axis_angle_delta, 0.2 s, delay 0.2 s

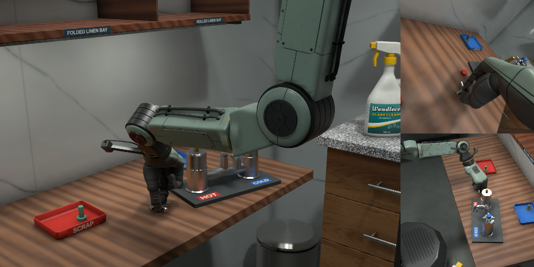R 501 -170 21, 0 0 -100, 27 -96 0, 9, tips 20 36 148, 21 77 150, 8 52 80, -13 49 72. Camera -122 720 517, 48 -83 -29, -87 -49 -1

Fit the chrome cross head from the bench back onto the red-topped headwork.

position: 0.0 -0.1 4.5; gripper: 0.0; thumb: 0.1 1.3 -0.3; index: 0.2 -1.3 -0.4; middle: 0.0 0.1 -0.4; ring: 0.0 0.2 -0.4
